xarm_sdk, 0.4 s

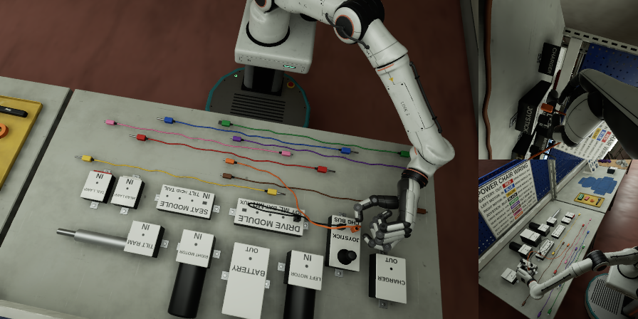R 774 365 938, 40 -83 -39, 91 41 5, 16, tips 24 40 154, 25 93 156, 9 62 105, -14 58 92, -31 56 82. Base. Camera 968 47 1790, -37 -6 -93, -18 98 1
arm.set_servo_cartesian([774.4, 365.4, 937.7, 172.9, 66.9, 107.9])
arm.set_gripper_position(97)
arm.move_thumb(24.4, 40.3, 154.3)
arm.move_index(24.5, 92.8, 156.5)
arm.move_middle(8.6, 61.7, 104.9)
arm.move_ring(-14.1, 57.9, 92.4)
arm.move_little(-30.7, 56.4, 81.8)
base.move(0.0, 0.0, 0.0)

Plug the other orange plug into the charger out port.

arm.set_servo_cartesian([754.4, 376.9, 1006.8, 172.8, 66.9, 107.3])
arm.set_gripper_position(91)
arm.move_thumb(24.4, 40.6, 154.1)
arm.move_index(24.4, 91.9, 156.4)
arm.move_middle(8.3, 62.0, 105.9)
arm.move_ring(-14.2, 57.1, 93.1)
arm.move_little(-30.6, 55.5, 84.4)
base.move(0.0, 0.2, 0.0)
